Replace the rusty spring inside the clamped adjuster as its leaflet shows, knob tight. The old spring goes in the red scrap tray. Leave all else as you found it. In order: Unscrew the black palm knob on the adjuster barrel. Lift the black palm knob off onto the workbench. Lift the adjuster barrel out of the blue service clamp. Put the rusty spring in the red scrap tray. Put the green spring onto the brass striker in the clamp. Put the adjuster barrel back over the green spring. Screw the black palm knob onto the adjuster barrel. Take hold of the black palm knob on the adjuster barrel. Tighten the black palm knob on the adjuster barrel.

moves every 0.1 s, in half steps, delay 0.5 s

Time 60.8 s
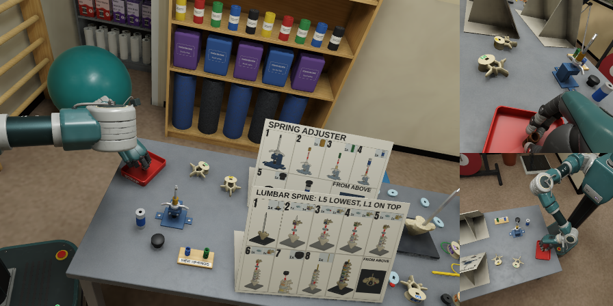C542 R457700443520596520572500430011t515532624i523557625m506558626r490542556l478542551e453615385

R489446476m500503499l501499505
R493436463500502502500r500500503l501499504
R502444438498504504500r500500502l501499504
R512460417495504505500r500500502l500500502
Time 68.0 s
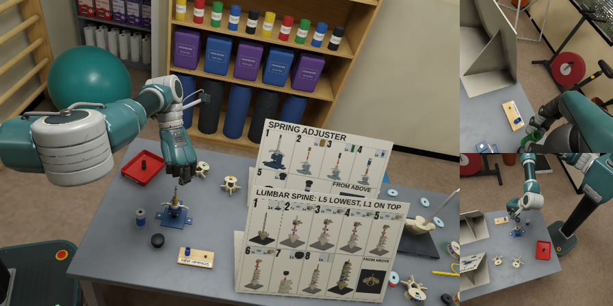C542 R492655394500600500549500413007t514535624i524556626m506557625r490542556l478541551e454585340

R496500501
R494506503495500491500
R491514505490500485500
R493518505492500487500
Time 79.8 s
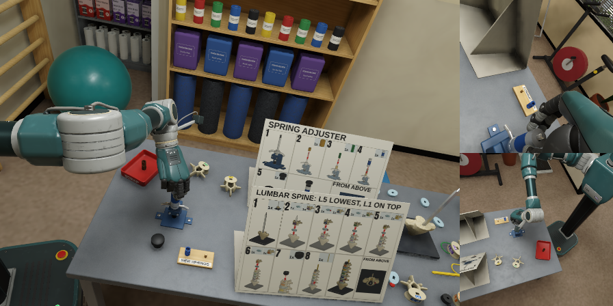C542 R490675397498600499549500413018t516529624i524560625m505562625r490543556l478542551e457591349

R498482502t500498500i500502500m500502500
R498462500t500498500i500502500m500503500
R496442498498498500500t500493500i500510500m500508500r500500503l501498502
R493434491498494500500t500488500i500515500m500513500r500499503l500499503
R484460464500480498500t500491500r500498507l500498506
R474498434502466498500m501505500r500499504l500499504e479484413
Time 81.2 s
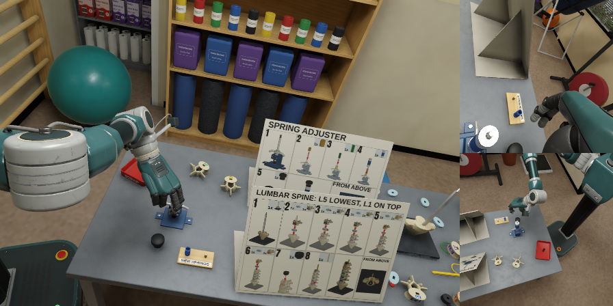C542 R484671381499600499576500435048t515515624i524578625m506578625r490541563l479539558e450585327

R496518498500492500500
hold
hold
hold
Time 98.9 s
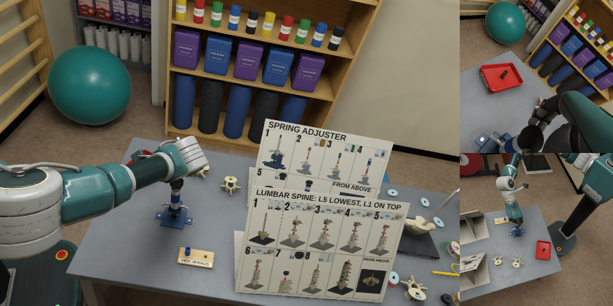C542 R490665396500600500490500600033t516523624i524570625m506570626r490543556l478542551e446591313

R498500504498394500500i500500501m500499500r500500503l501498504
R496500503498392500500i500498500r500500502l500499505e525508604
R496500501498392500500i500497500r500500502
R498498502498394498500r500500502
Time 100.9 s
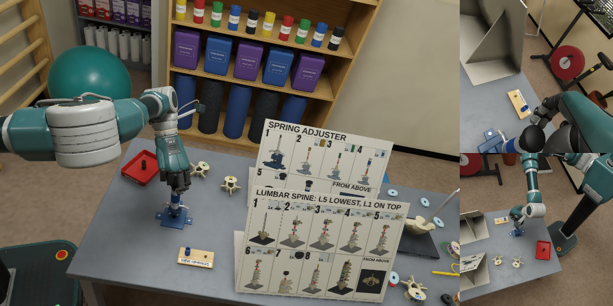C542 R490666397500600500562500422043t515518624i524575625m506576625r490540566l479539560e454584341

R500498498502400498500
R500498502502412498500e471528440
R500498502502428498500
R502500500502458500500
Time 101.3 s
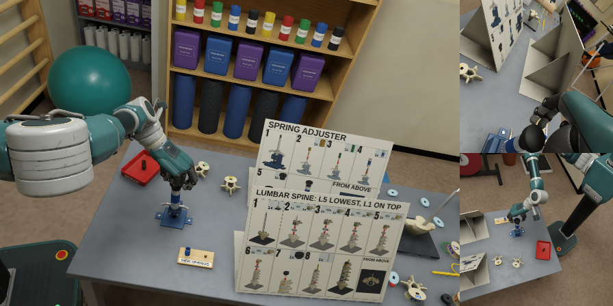C542 R489666397500600499600500491043t515518624i524575625m506576625r490540566l479539560e448584321

R502498500502486500500
hold
R496498501500500500500
hold
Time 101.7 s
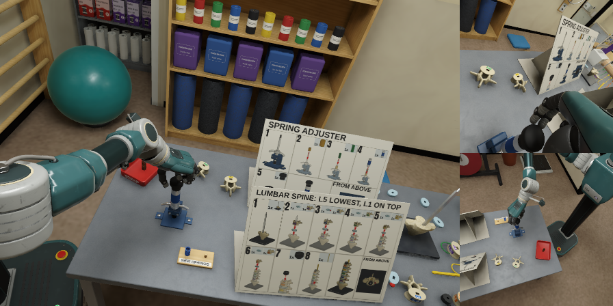C542 R489666397500600499581500559042t515518624i524575625m506576625r490540566l479539560e442589308

Rt500502500i500499500m500498500
R498500500500498500500t500504500i500496500m500496500
R498500500500496500500t500504500m500496500
R498500502t500504500i500496500m500496500
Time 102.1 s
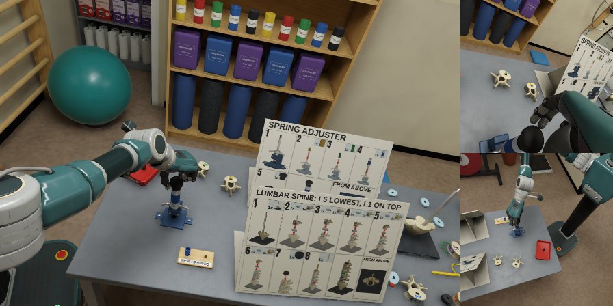C542 R490665397500600500573500568042t515518624i524575625m506576625r490540566l479539560e441589307

Rt500504500i500496500m500496500
Rt500499500i500496500m500496500
R498498502500504500500t500501500i500501500m500501500
R496500501500526500500t501515497i499494499m500494498r500500499l500501499
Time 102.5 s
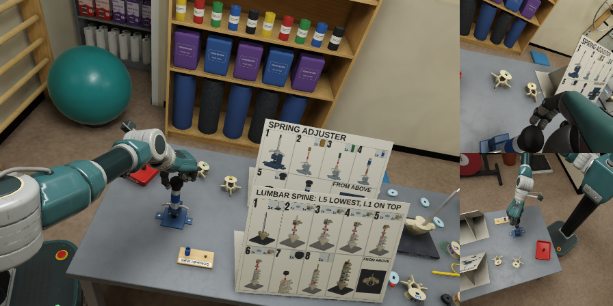C542 R490665396500600500572500570036t515521624i524571625m506572625r490540566l479539560e441590307

R496500501500554500500t503532490i498487496m500487495r500500497l500500497
R498500502500580500500t506541482i498479493m499480491e523524525
R500500502500598500500t506539483r500500497l501500497
R500500502500608500500t506540482i497478493m499479491r500500497
R500500502498610500500r500500497l501501497
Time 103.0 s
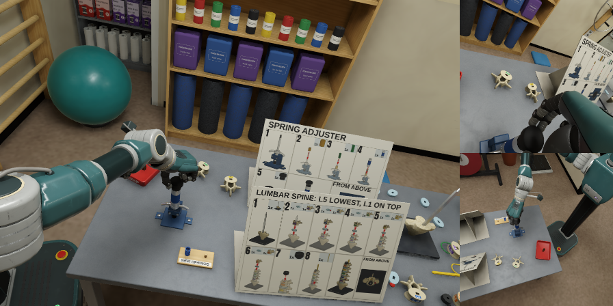C542 R490665397500600500572500569034t515521624i524569625m506570625r490540566l479539560e441589307

R500500502498608502500t506540482r500500497e538496596
R500502502498608502500e531490595
R500502500498608502500r500501497l500500498
R500502500498608502500e520510585
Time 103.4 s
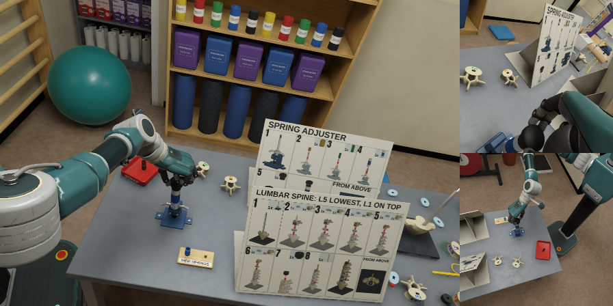C542 R489666396500600501599500511028t514526624i525568625m506569624r490540562l479539556e448592318

R498502500498608502500e512494584
R498504500498608502500t508541482m500480492r499501499l500501499e504486577
R498502500500608502500e502496561
R498502500500610502500
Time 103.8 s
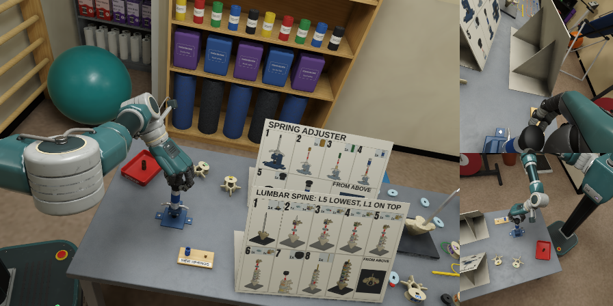C542 R490665397500600501576500435028t514525624i524568625m506569624r490540559l479540554e455592338

R500504500500610502500r500502499l500501499
R500504500500608502500
R498504500500608500500
R498504500502608500500e504524482
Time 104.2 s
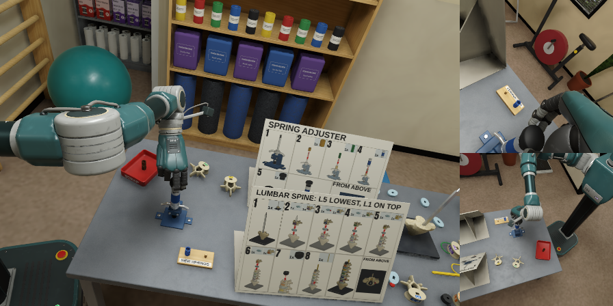C542 R490665397501600500505500400028t514525624i524568625m506569625r490541557l479540552e457590353

R498504500502608500500
R498504500502608500500
R500502500502608500500
R500502500502610500500
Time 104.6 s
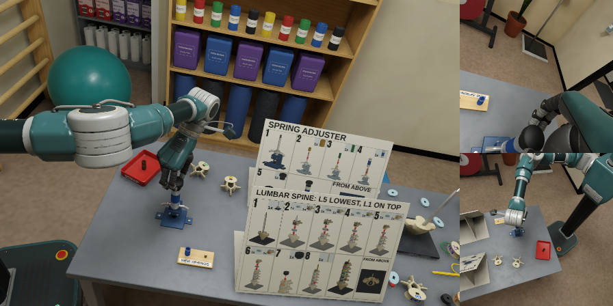C542 R490665397500600499431500428028t514525624i524568625m506569625r490543556l478542551e458597355

R500502500502610500500
R500502500502608498500
R498502500502608498500
R498502500502608498500
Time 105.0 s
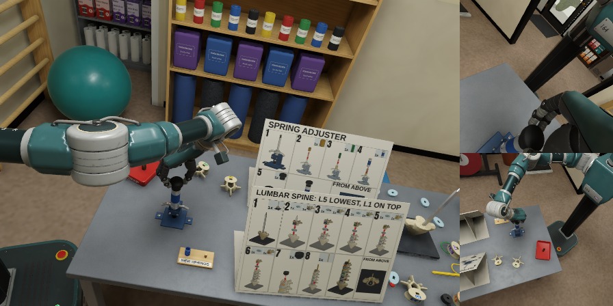C542 R490665397500600499400500500028t514525624i524568625m506569625r490543556l478542551e458600344

R498500500502596500500
R498500502502578500500
R498500502502546498500
R498500502502516498500
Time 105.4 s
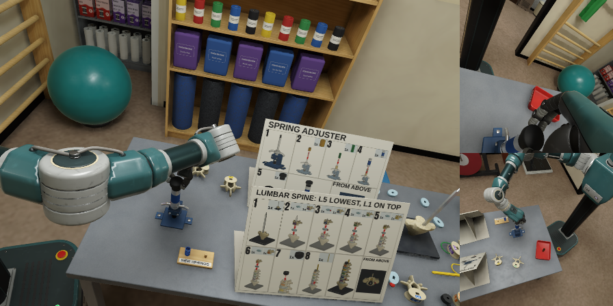C542 R490665397500600499431501572028t515525624i524568625m506569625r490543556l478542551e452598324

hold
hold
Rt504524492i498488496m499489496
R498498500t500502500i500499500m500499500
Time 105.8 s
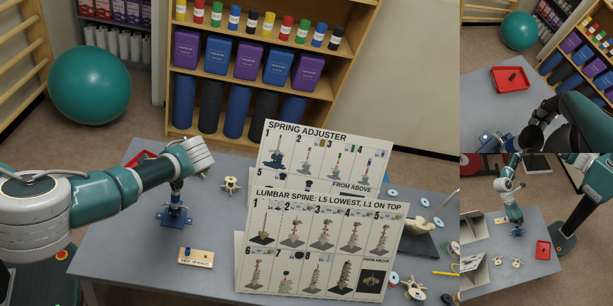C542 R489666396499600499484501599028t515525624i524568625m506568625r490543556l478542551e447595313

Rt500499500i500501500m500501500
R498498502500496500500t500499500i500501500m500501500
R498500502500472500500t500499500i500501500m500502500
R500500500500442500500t500498500i500502500m500502500
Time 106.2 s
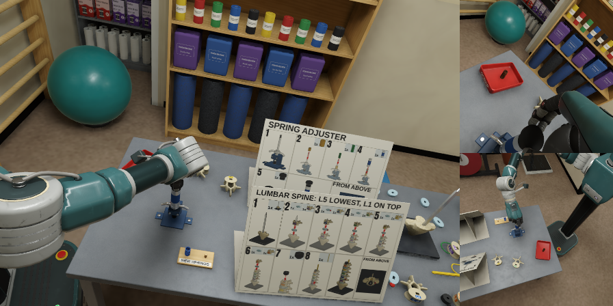C542 R489666396500600500491500600029t515525624i524568625m506569625r490543556l478542551e446594312

R500500502500416498500t499492500i500507500m500507500r500499502l500499501e535522561
R498500502500402498500t500495500i499507500m500507500r500498506l500498505
R498500502498396500500t500498500i499504500m500504500r500499504l500499504
R498502502498392500500i500499500m500499500r500497504l501498503
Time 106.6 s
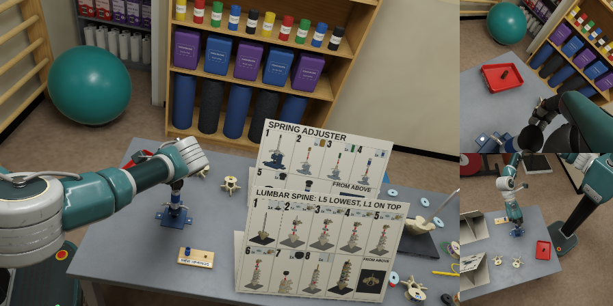C542 R489665396500600500487500599033t515523624i524571625m506571625r490543556l478542551e446594312

R498500504498392500500t500501500i500497500m500497500r500498504l501499504
R498498502498394500500
R498500502498394500500l500501503
R496500501498392500500r500501501l500500501e503486573
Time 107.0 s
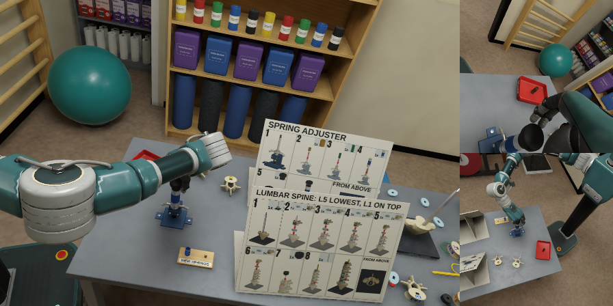C542 R490666396500600501430500571046t515517625i524578626m506578625r490541560l478540554e452599324

R496498501498392498500r500501501l500500501
R498496502498392498500r500501501e496462546
R498498500498392498500r500500501
R498498502498394498500
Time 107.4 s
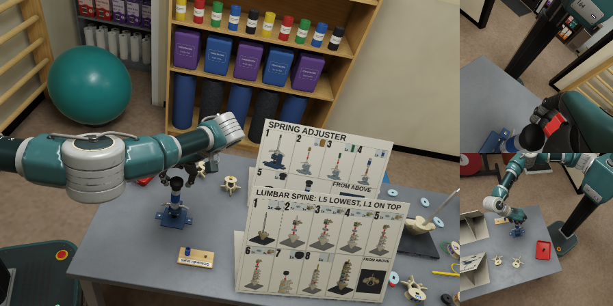C542 R490666397500600501401500488042t515518625i524575626m506575625r490539564l479539559e458602348

R498500502500394498500
R498498502500392498500e492464481
R498498502500394498500
R496498501500394498500
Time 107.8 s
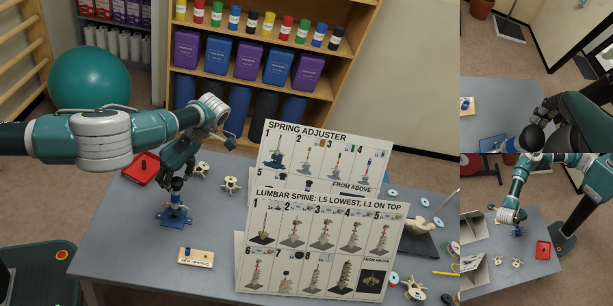C542 R490666397499600501440500420042t515518625i524575626m506575625r490540566l478539559e458594356

R496498501500394500500e490484438
R496496501500394500500
R498498502500394498500
R496498501500394498500
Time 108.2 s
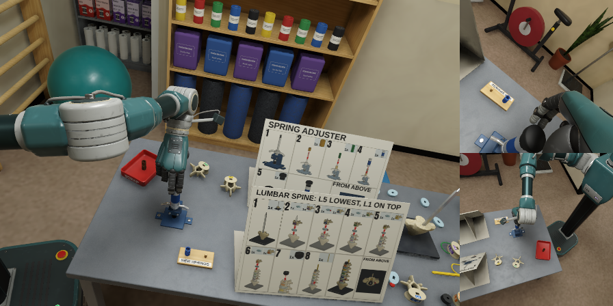C542 R490666397500600501517500401042t515518625i524575626m506575625r490540566l478539560e456587352

R496498501500394498500
R496498501500394498500
R498498500500396500500
R498498500502400500500
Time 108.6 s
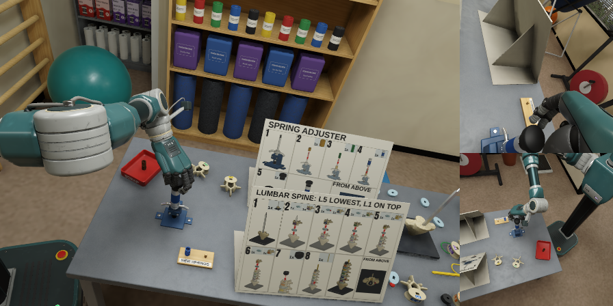C542 R490666397500600500583500444042t515518625i524575626m506575625r490540566l478539560e453583336

R500498500502412500500e472530436
R500498500502428498500e480544449
R502498500502458498500
R500500500502486500500
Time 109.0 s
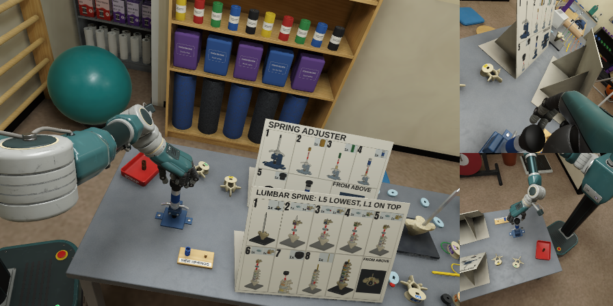C542 R489666397500600499598501521042t515518625i524575626m506575625r490540566l478539560e446585317

hold
R498500500
hold
Rt500502500i500497500m500498500
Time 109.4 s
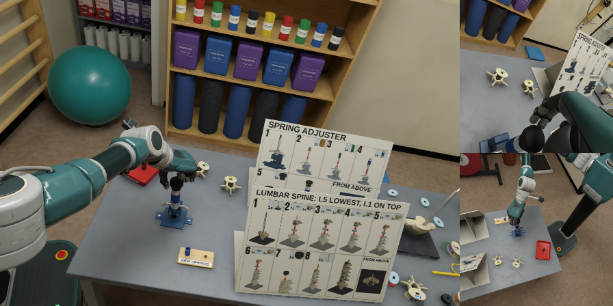C542 R489666396500600499574500568042t515518625i524575626m506575625r490540566l478539560e442591307

R498498502500498500500t500505500i500494500m500495500
R498498502500496500500t500505500i500494500m500495500
Rt500505500i500494500m500495500
Rt499500500i500499500m500495500
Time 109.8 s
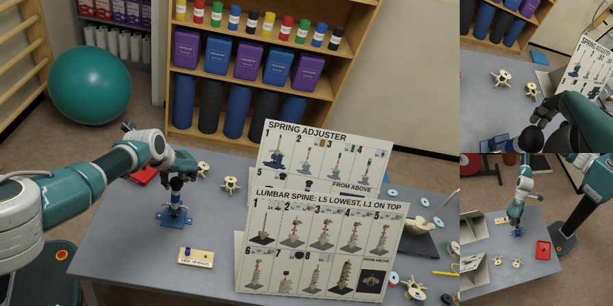C542 R490666396500600500573500568042t515518625i524575626m506575625r490540566l478539560e441591307

Rt500501500i500498500m500499500
R496500501500502500500t501516496i499491497m500494497r500500499l500500499
R496502501500526500500t503530491i498484496m500488495r500500497l501500497
R496500501500554500500t503531489i498484495m500486494
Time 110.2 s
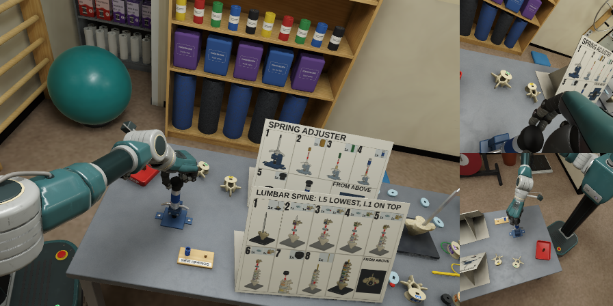C542 R490666396500600500572500570033t515522625i524569626m506569626r490540566l478539560e441591307

R498500502500580500500t504532488i497483495m499485494r500500497l501501497e523520527
R498500502500598500500t505535486i497481493m499483493r500500497
R500500502500608502500t505539483i497479492m499481492r500500497l500500498
R500500502498608502500t505540482i497477492m500480491r500500497l500500498
R500502502498608502500l500500498
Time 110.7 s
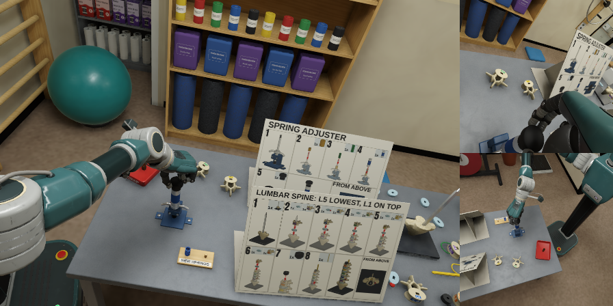C542 R489666396500600500584500554029t515525624i524568626m507569625r490540563l479539557e443591308

R500502502498608500500i496479493m499481492r500501497l500501498e532496597
R500502502498608500500
R500502502498608502500e519504587
R498504500500608504500t507540482r499501499l500501499e510486582
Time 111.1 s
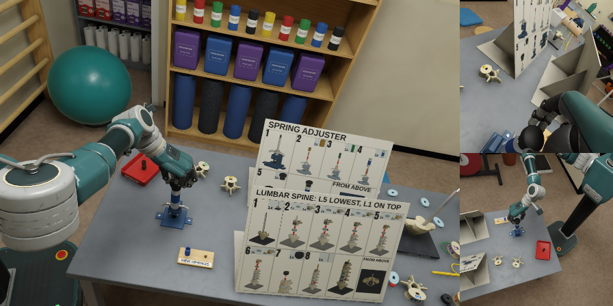C542 R489666397500600501598500480028t515525624i525567625m506568625r490540560l479540554e451593322

R498504500500608502500e504482577
R498504500500608502500e504500563
R498504500500608502500t507540482i497478492r500502499l500501499e502506549
R498504500500608502500
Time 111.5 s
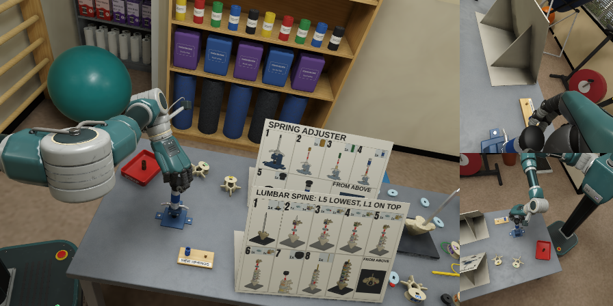C542 R490666397500600500553500415028t514525624i523568625m505568625r490541557l479541552e456593342

R498504500500608500500
R498504500502610500500
R498504500502610500500e504526482
R500504500502608500500
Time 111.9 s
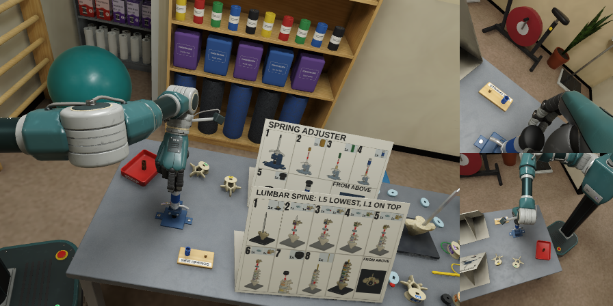C542 R490665397500600500475500403028t515525624i523568625m505568625r490542556l478542551e457591355

R500504500502608500500
R500504500502610500500
R500504500502610500500
R500502500502608498500
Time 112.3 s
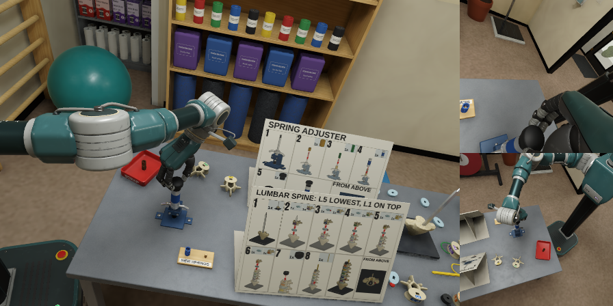C542 R490665397500600499412500452028t515525624i523568625m505568625r490543556l478542551e458597354

R500502500502608498500
R500502500502610498500
R500502500502608498500
R500502502502596498500
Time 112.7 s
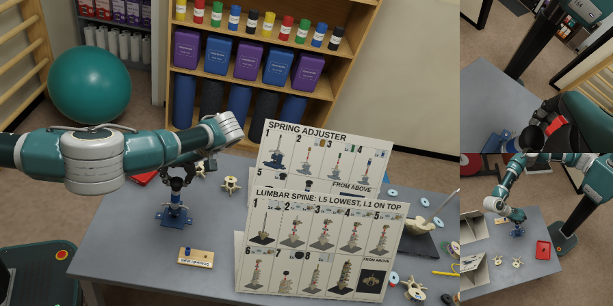C542 R489666396500600499405500530028t515525624i523568625m505568625r490543556l478542551e457599340

R500500502502578498500t504539482i498477492
R500500502502546498500
R500500502502518498500
hold
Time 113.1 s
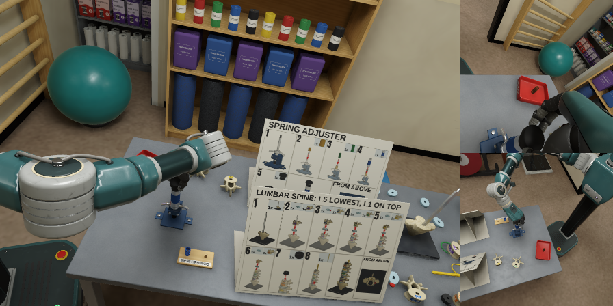C542 R489666396499600499455501589028t516525624i523568625m505568625r490543556l478542551e450596320

hold
Rt503532488i497482494m500484494
R498498500t501513497i499493498m500494498
Rt500499500i500501500m500501500
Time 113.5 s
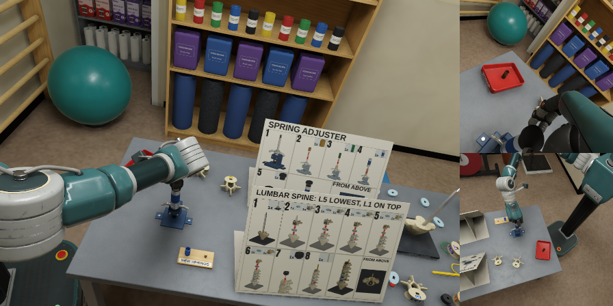C542 R489666396499600500491500600028t516525624i524568625m505568625r490543556l478542551e446592313

R500498502500494500500t500499500i500501500
R500500502500470500500t500499500i500501500m500501500
R500500500500442498500t500499500i500502500m500502500e524520535
R498500500500418498500t499495500i500504500m500505500r500499501l500499501
R496500501498402500500t499494500i499506500m501508500r500498504l501498503
R498502502498394500500t499496500m501505500l501498506
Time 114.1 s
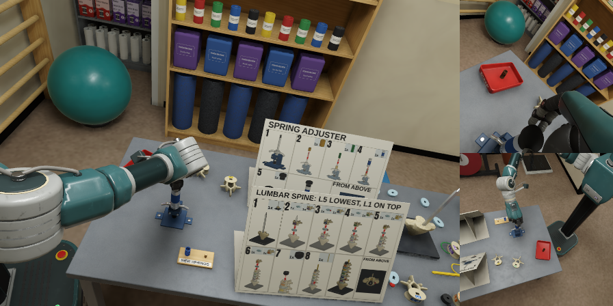C542 R490666396500600500490500599032t516523624i525570626m505570625r490543556l478542551e446593313

R498500504500392500500t500499500i499500500m501501500r500499506l500499503
R498500504498394500500m500498500l500500502
R498500502498394500500t500501500r500499504l500500502
R498500502498392500500r500500502e507496586
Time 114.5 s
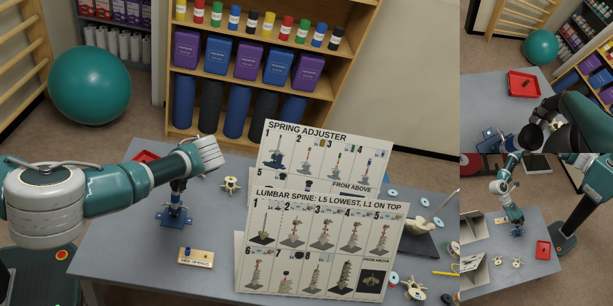C542 R490666396500600500437500578042t515519624i524575626m505575625r490542557l478541552e452597324

R496498501498392500500r500500502
R498496502498394498500r500500502l500500501
R498498502498394498500
R498498502498392498500l501500501
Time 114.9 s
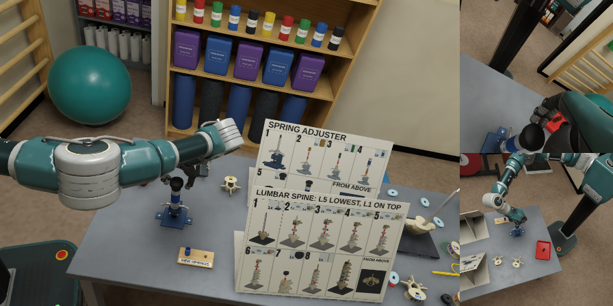C542 R490666397500600501400500508043t515518624i523575626m506576625r490540563l478540556e458600344

R498498502498392498500e495468507
R498498502500392498500
R498498502500394498500l500499501
R498498502500394498500
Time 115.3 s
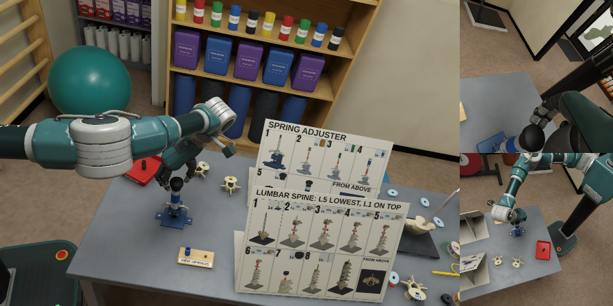C542 R490666397499600501425500434042t515518624i523575626m506576625r490540566l478540558e458597355

R496498501500394498500e489466458
R496498501500394498500
R496498501500394500500
R496498501500394500500
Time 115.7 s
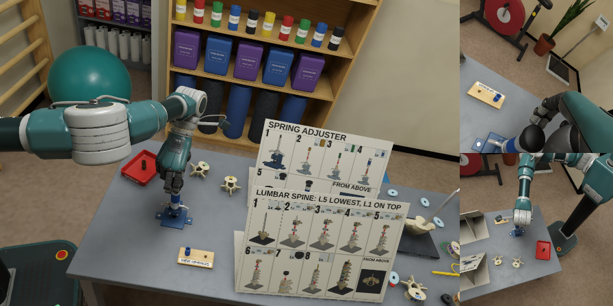C542 R490666397500600500497500400042t515518624i523575626m506576625r490540566l479540559e457590353

R496498501500394498500
R496498501500394498500
R496498501500394498500e466524397
R498498500502396500500
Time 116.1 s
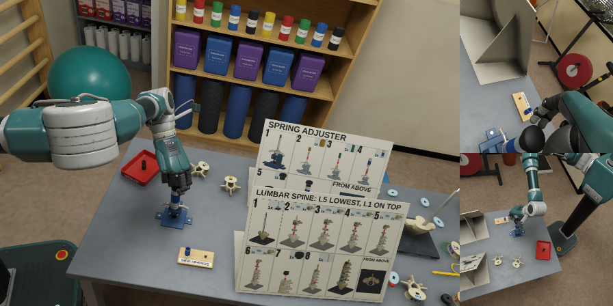C542 R490666397500600500570500429042t515518624i523575626m506576625r490540566l478539559e454584341

R498498500502400500500
R500498500502412498500e471528438
R500498500502428498500
R502500500502458500500
